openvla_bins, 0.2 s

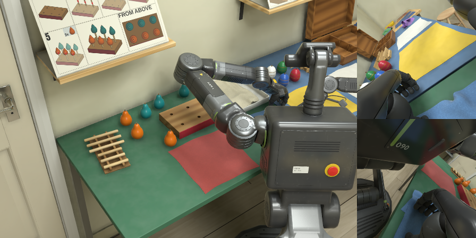R 485 59 1635, -8 81 57, -81 28 -51, 50, tips 15 16 124, 21 80 125, 4 81 125, -13 81 122, -28 83 109. L 433 -56 1781, 7 75 66, -81 43 -39, 54, tips 15 -12 124, 21 -80 125, 4 -81 125, -13 -81 122, -27 -83 109. Base. Camera 1083, 0 -78 -62

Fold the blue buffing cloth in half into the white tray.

128 128 129 128 128 128 176 128 127 128 128 128 128 128 128 128 128 128 128 128 128 128 128 128 129 128 128 128 103 128 127 127 128 128 128 128 128 128 128 128 128 128 128 128 128 128 128
